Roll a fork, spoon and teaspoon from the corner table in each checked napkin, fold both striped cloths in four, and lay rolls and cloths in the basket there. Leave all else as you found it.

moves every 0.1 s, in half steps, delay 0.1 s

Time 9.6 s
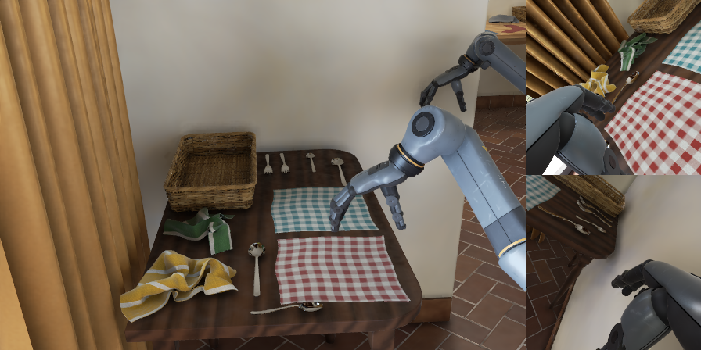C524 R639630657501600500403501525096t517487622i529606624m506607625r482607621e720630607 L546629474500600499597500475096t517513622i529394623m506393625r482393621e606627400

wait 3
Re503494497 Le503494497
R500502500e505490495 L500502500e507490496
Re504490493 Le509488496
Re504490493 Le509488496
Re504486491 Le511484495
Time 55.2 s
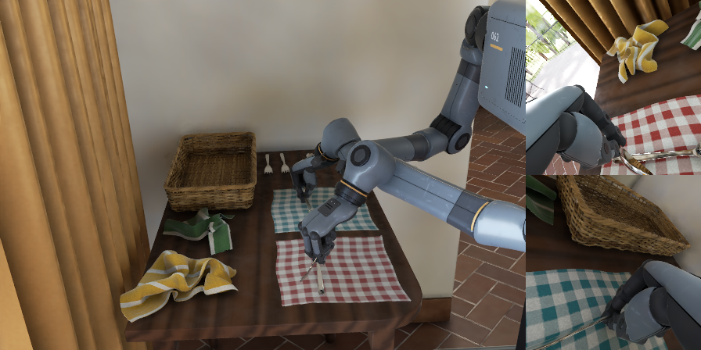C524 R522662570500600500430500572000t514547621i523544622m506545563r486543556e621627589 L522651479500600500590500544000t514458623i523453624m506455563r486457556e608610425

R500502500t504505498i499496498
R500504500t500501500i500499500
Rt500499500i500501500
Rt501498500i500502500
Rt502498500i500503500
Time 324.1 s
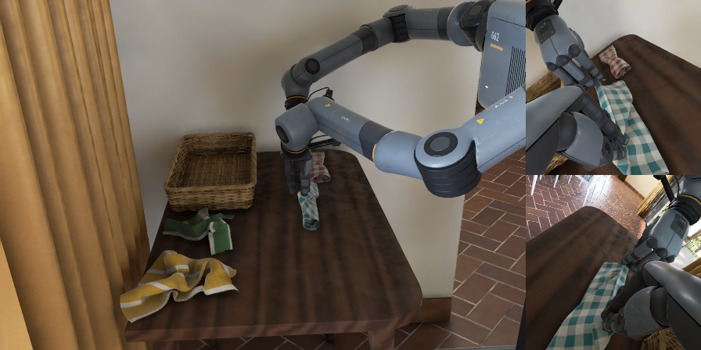C524 R522640582500600500493500400000t516541624i524549624m506551626r487548621e597561640 L519642544506600500501500400000t516463624i524450625m506452625r487453621e572590452

R474520501502498502500 L474520499500498496500
R476522501 L478522499500498496500
R478524501 L480522498500498496500
R480526500 L482524498500496496500
R482528502500500500500e480514484 L484528498
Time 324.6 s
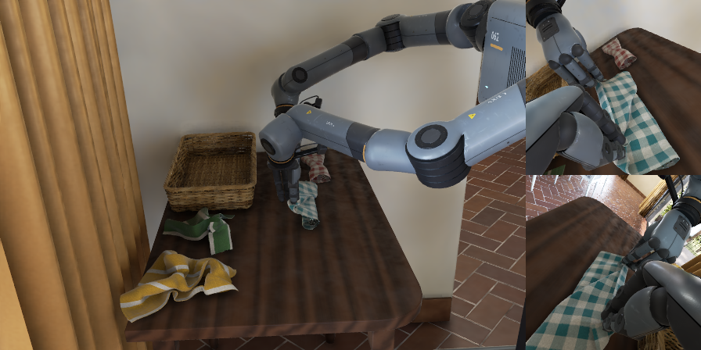C524 R515646582500600500494500400000t516541624i524549624m506551626r487548621e591567635 L513648544511599500503500400000t516463624i524450625m506452625r487453621e570589460

R486530502 L488528497500498496500
R486530500 L490528497
R490530501 L492526499500498498500
R494526501 L494524499
R498522500 L494520499
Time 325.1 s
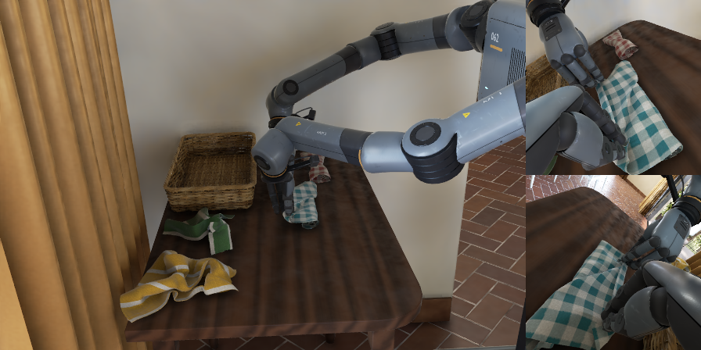C524 R511654582500600500494500400000t516541624i524549624m506551626r487548621e587571631 L510656544514599500505500400000t516463624i524450625m506452625r487453621e570590466

R498520500 L496516498
L498508498
R500504500 L500504498
hold
hold
hold
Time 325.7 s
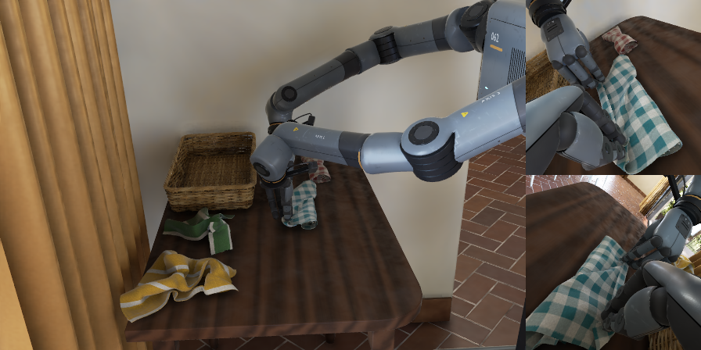C524 R511658582500600500494500400000t516541624i524549624m506551626r487548621e586574630 L510659544514599500505500400000t516463624i524450625m506452625r487453621e571591469

R498498504500500504500 L498500500
R495498507501500508500 L498500502
R495500509499500510500 L498498504
R495500509499500510500 L496498504
R493498509501500510500
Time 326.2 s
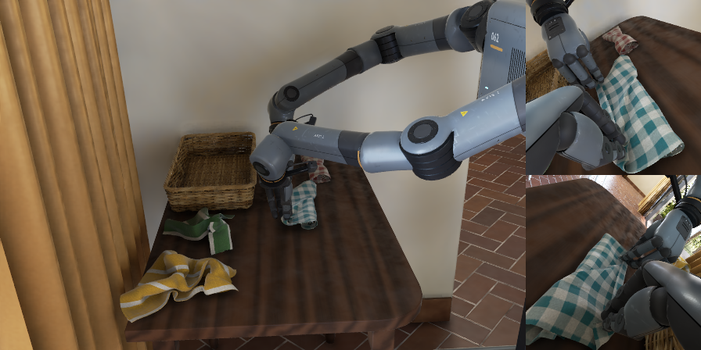C524 R510658583494600500494500400000t516541624i524549624m506551626r487548621e587574631 L509658545514599500505500400000t516463624i524450625m506452625r487453621e570590470

R493498509501500510500 L498502502
R493500509499500510500 L498502502
R495500509499500508500 L498500502
hold
L500500500
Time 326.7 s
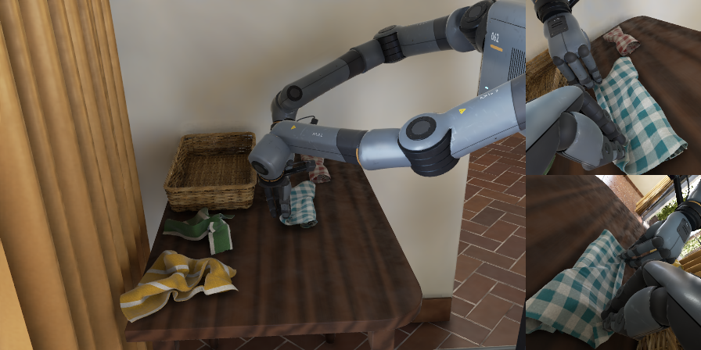C524 R508658584487599499495499400000t516541624i524549624m506551626r487548621e589574632 L508659546514599500505500400000t516463624i524450625m506452625r487453621e570589472

hold
hold
L500500498t503477491
R498498502t502513494i500498499m500497497r500505501 L498500498t502486494i500506497m500500498r499494500
Rt501496498i501510501m500509498r499510500 Lt501501498i501492500m500489500r499488500
R496500502t501484500i502518500m500515499r498522502 L498500498t501512499i502484501m500485500r498480500
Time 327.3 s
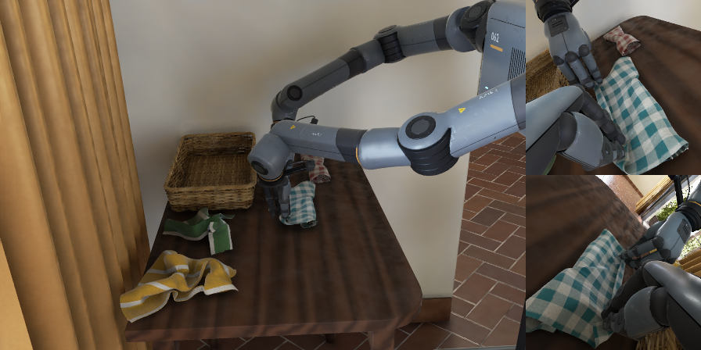C524 R508658585486599499495499400000t516542624i524551625m506553626r487550621e589574632 L508659546514599500505500400000t516462624i524449625m506450625r487449621e570589473

Rt501480501i502517500m500513499r499517501 Lt501516500i502482500m500481500
Rt500486501m500511500r499510499 L498500502t500513501m500488500r499490500
Rt500495500m500505500r500503498 Lt500505501
L498498500t500501500i500499500
Rr500501500
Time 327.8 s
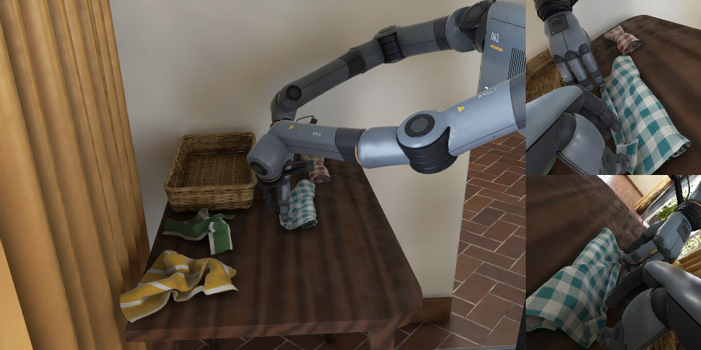C524 R508658585486599500494499400029t517524624i526569625m506569625r485569621e589574632 L507659546514599500505499400030t517476624i526430625m506430625r485431621e570589474

hold
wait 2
R502466500t500496500i500504500m500504500r500504500 L494480501
R504436500500502500500t500490500i501510500m500510500r499510500e512462519 L490460501
R504442502500512498500t500485500i501515500m500515500r499512500e512460519 L492456499498496502500
R509470505500522496500t500483500i502517500m500516500r499516500 L498462496498494504500
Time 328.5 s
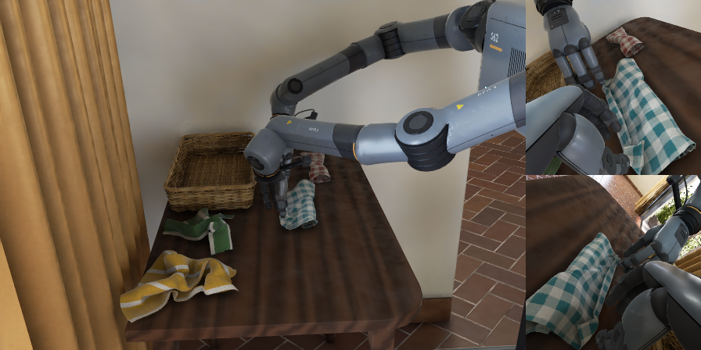C524 R508651585486599500494499400037t517520624i526574625m506574625r485574621e590570634 L506654546514599500505499400029t517476623i526431625m506430625r485431621e569587473

R509484509497526494500t500487500m500512500r499513500 L501468488500490504500
R510488513497526494500 L504472483500486504500e501502441
R510490517497528494500 L507474477499486506500
R513490523497528494500 L511474471499486506500
R515492528497526494500 L514476464501486506500
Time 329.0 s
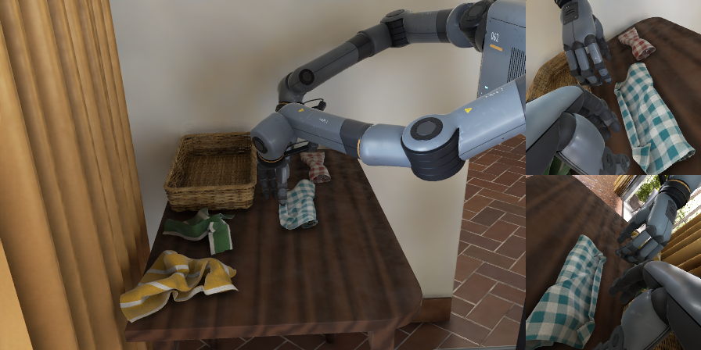C524 R510646588491600501470498405072t517502624i528590625m506591625r483592621e596563639 L506645542509600500515499401029t517476623i526431625m506430625r485431621e569587460

R518494530497526494500 L517480460501486506500
R518494534499528494500 L520482451499484506500
R519496538499528494500 L524486447499486506500
R521498544497526494500 L529490442501486506500
R521498544497524494500 L529494442498486504500
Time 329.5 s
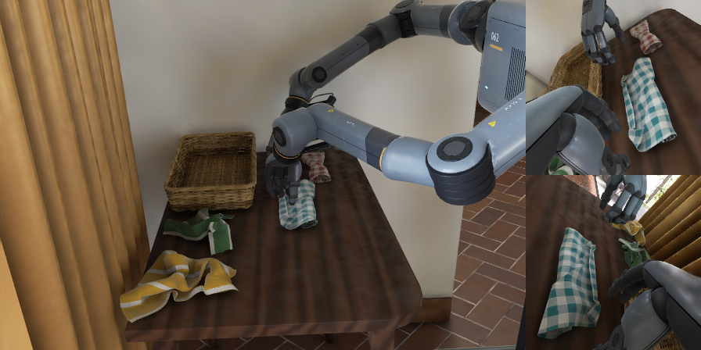C524 R515644597497600501446499416072t517502624i528591625m506591625r483592621e603557643 L511640530502600500530499404029t517476623i526431625m506430625r485431621e575589441

R513498527500516496500 L518498464498492502500
hold
L498500500
L498500500
R500500502500502500500
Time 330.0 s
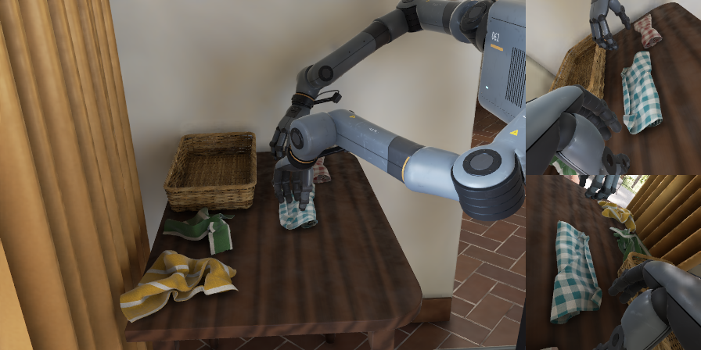C524 R518644603500600500437500423072t517502624i528591625m506591625r483592621e607554645 L514639522500600500536500407029t517476623i526431625m506430625r485431621e580590432

R510498517500512500500
R518500536500524500500
R521504544500530500500
R521506542500532500500
R521506540500532500500
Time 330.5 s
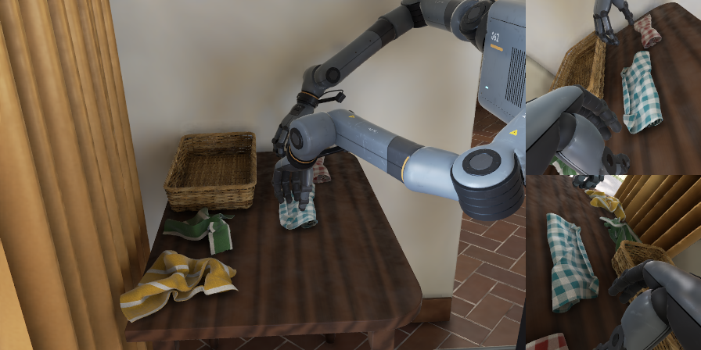C524 R522644610500600500423500436072t517502624i528591625m506591625r483592621e613550646 L515639522500600499536499407029t517476623i526431625m506430625r485431621e580590432

R521506540500532500500
R521510538500532500500
R521510538500530500500
R521512538498530500500
R519512538498532502500
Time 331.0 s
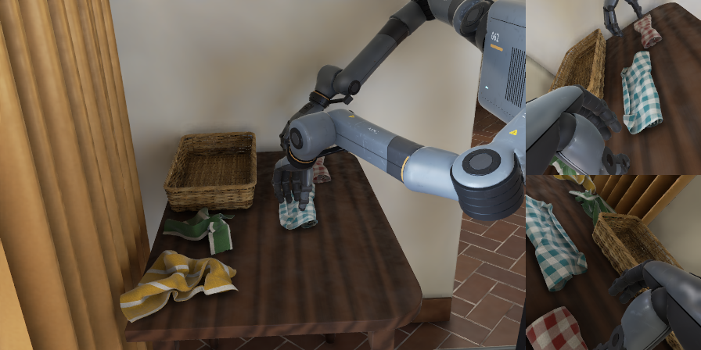C524 R527646620500600501409501459072t517502624i528591625m506591625r483592621e619546647 L515639522500600499536500407029t517476623i526431625m506430625r485431621e580590432

R518514536500532502500
R520520536500532500500
R518526536500532500500
R516532532500530500500
R510534521500522500500
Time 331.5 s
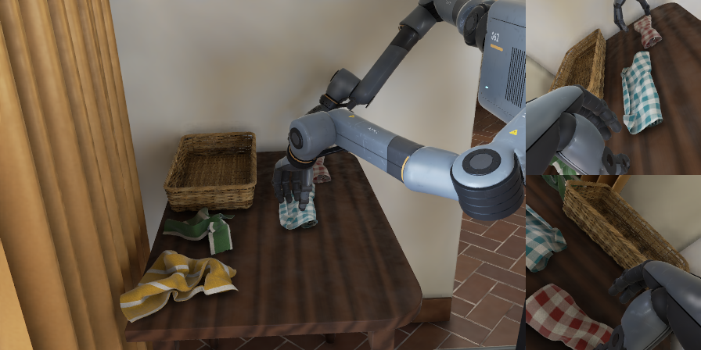C524 R532651630500600500401500488072t517502624i528591625m506591625r483592621e625548648 L515639522500600499536500407029t517476623i526431625m506430625r485431621e580590432

R505532507500512500500
R500528500e496526500
R500526500e496522500
R500526500e496524500
R500524500
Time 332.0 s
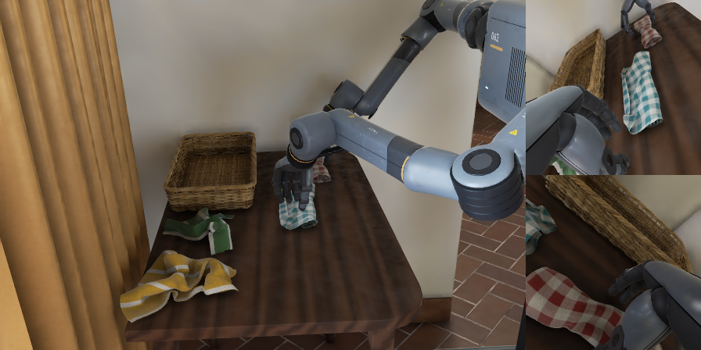C524 R534660633500600500400500498072t517502624i528591625m506591625r483592621e626556649 L515639522500600499536499407029t517476623i526431625m506430625r485431621e580591432

R498512500
hold
hold
hold
hold
R502500500t500501500i500499500m500498500r500497500
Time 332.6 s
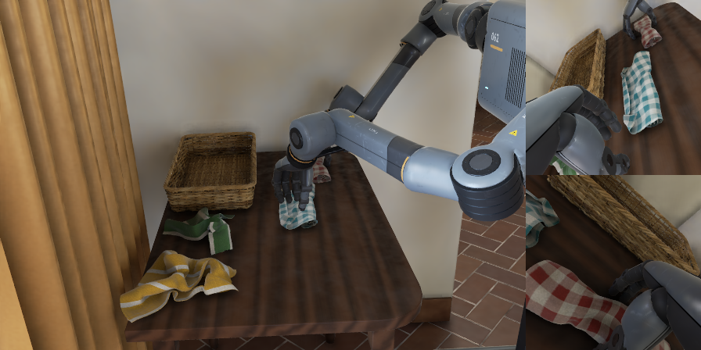C524 R534663633500600500400500498072t517502624i528591625m506591625r483592621e626559649 L515639522500600499536500407029t517476623i526431625m506430625r485431621e580591432

Rt500503500i500497500m500495500r500495500
Rr500495500
Rt500503500i500497500m500495500r500495500
Rt500503500i500497500m500495500r500495500
Rt500503500m500495500r500495500
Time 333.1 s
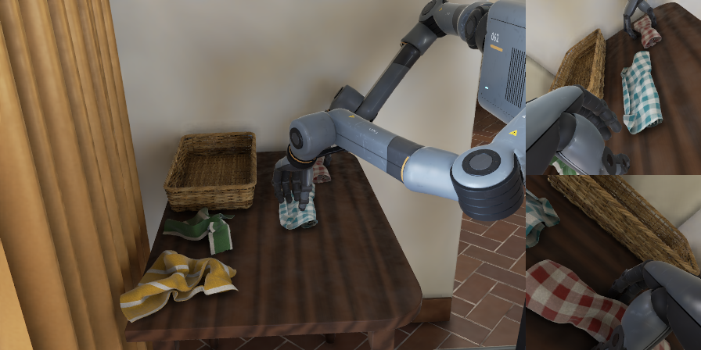C524 R534663633500600500400500498065t517505624i527587625m506585625r484585621e626559649 L515639522500600499536499407029t517476623i526431625m506430625r485431621e580591432

Rt500503500i500497500m500495500r500495500
Rt500503500i500497500m500495500r500495500
Rt500503500i500496500m500494500r500495500
Rt500504500i500497500m500494500r500495500
Rt500504500i500496500m500494500r500495500
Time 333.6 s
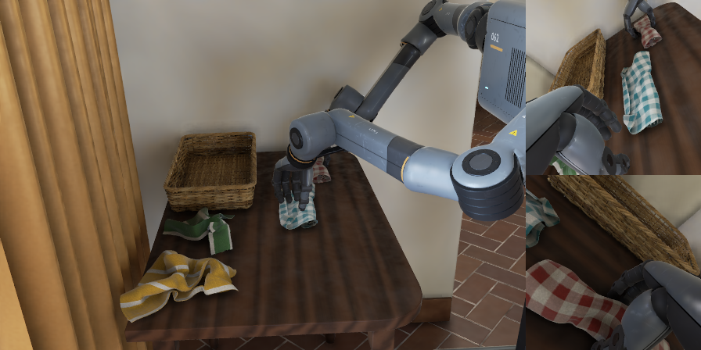C524 R534663633500600500400500498053t517509624i527582625m506576625r485577621e626559649 L515639522500600499536499407029t517476623i526431625m506430625r485431621e580591432

Rt500504500i500495500m500494500r500495500
Rt500504500i500495500m500494500r500495500
Rt500505500i499494500m500494500r500495500
Rt500505500i499494500m500494500r500495500
Rt500506500i499493500m500494500r500495500
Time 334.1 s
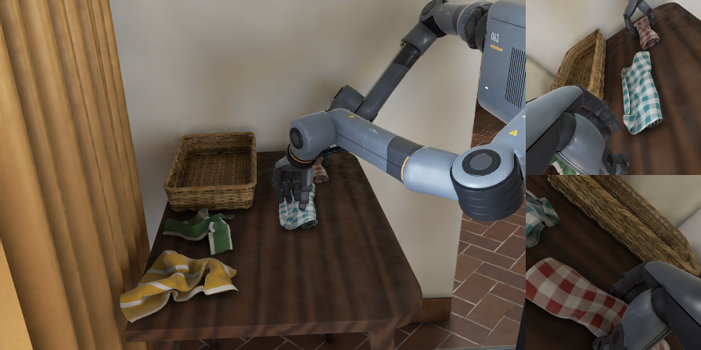C524 R534663633500600500400500498039t517515624i526574625m506567625r485570621e626559649 L515639522500600499536499407029t517476623i526431625m506430625r485431621e580591432

Rt500506500i499493500m500494500r500495500
Rt500506499i499493499m500494499r500495500
Rt500507499i499493499m500494499r500495500
Rt500506500i499494500m500494500r500495500
Rt500505500m500495500r500495500
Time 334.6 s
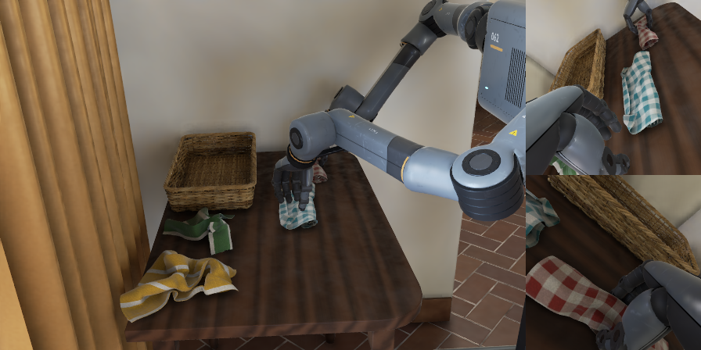C524 R534663633500600500400500498021t517523623i525564624m506558625r486562621e626559649 L515639522500600499536499407029t517476623i526431625m506430625r485431621e580591432

Rt500505500i500495500m500494500r500495500
Rt500501500i499494500m500493499r500495500
Ri499494500m500492499r500494500
Ri499494499m500497498r501494500
Ri499493499r501494500
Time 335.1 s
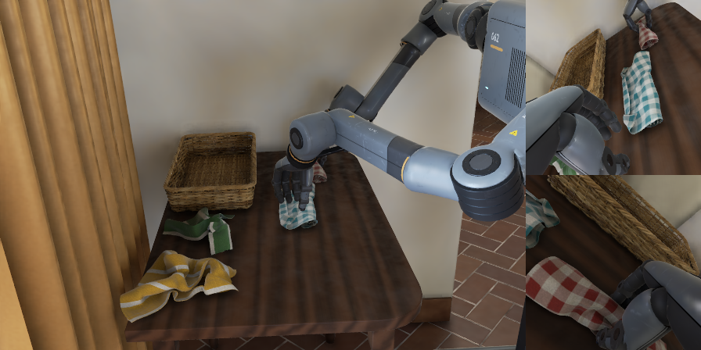C524 R534663633500600500400500498015t517523624i524556625m506554627r487554621e626559649 L515639522500600499536500407029t517476623i526431625m506430625r485431621e580591432

R502502500r501494499
Ri499493499
Rt500510498i500496498m500498499
Rt501517497i499493497m500496499
Rt501522495i499490495m500495498
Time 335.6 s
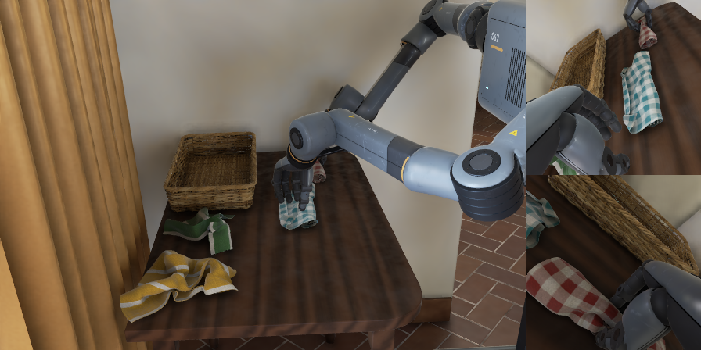C524 R534663633500600500400500498011t517525624i524553625m506552624r487548621e626559649 L515639522500600499536500407029t517476623i526431625m506430625r485431621e580591432

Rt502520495i499490496
Rt501516496m500495498
Rt502516496i499491497
Rt502517495i499490496m500495498
Ri499489496
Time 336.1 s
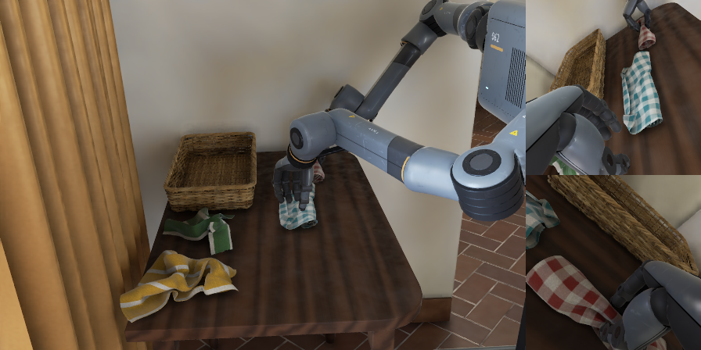C524 R534662633500600501400500498004t516531623i524551625m506550624r487549621e626559649 L515639522500600499536500407029t517476623i526431625m506430625r485431621e580591432

R500502500t502516495m500495498
R502496500
R502492500t502516495m500495498
R502490500t502514497i499491497
R504488500t502511498i499493498m500497499
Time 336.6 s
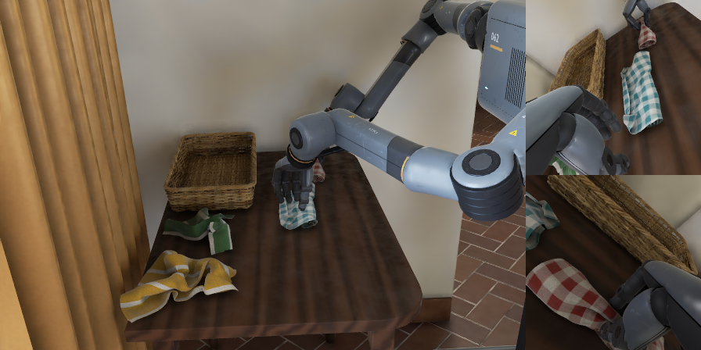C524 R534661633500600500400500498001t516532623i524549624m506549624r487548621e626557649 L515639522500600499536499407029t517476623i526431625m506430625r485431621e580591432

R508486499
R510486499t502513497i499492497m500495499
R512484501
R514482502t502515496i499493497
R516484500t502517495i499492497m500495498
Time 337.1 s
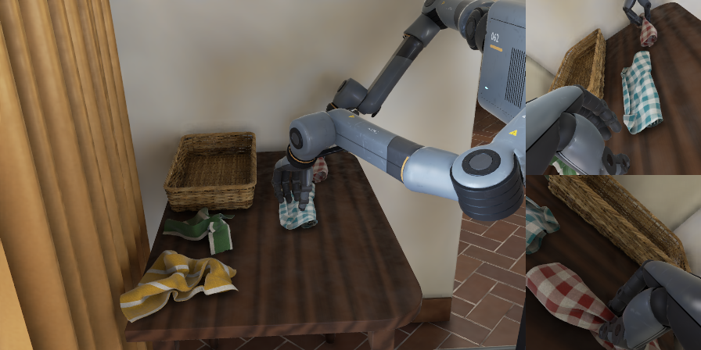C524 R537657633500600500400500498001t516531624i524548624m506548625r487548621e628552649 L515639522500600499536499407029t517476623i526431625m506430625r485431621e580591432

R514488500t502519494i499491496m500495497
R508494499t502519494i499490496m500494497
hold
hold
hold
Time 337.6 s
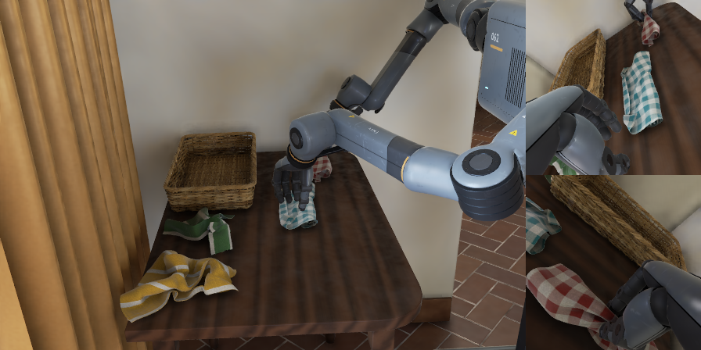C524 R539656633500600500400500498000t516531624i524548624m506548625r487548621e629550649 L515639522500600499536499407029t517476623i526431625m506430625r485431621e580591432

hold
hold
hold
hold
hold
